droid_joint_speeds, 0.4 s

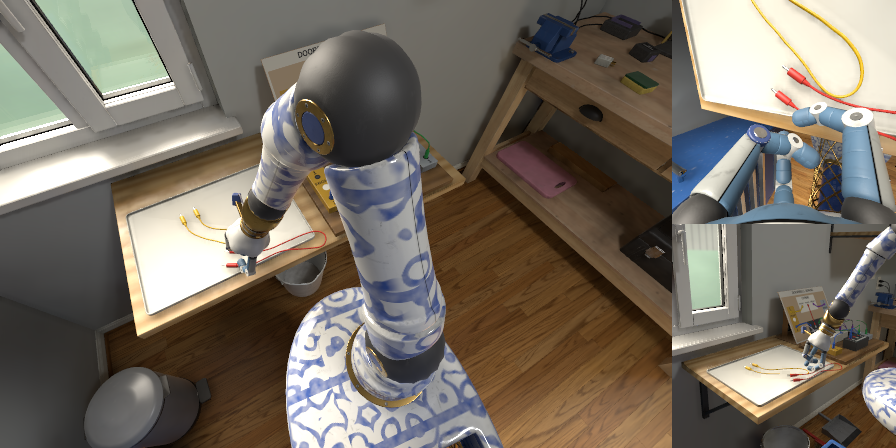R joints -14 18 9 136 69 18 70, 392 230 904, 17 44 -88, -34 -81 -47, 28, tips 0 28 102, 17 9 132, -17 9 133. Torso joints 527. Base. Camera 5 125 1538, 51 -19 -84, -35 -94 0

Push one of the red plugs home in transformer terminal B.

[-0.52, 0.35, -0.30, -0.30, -0.49, -0.08, 0.93, 0.80, 0.000, 0.000, 0.000, 0.000, 0.000, 0.000, 0.000, 0.000, 0.000, 0.000, 0.000, 0.000, 0.000]
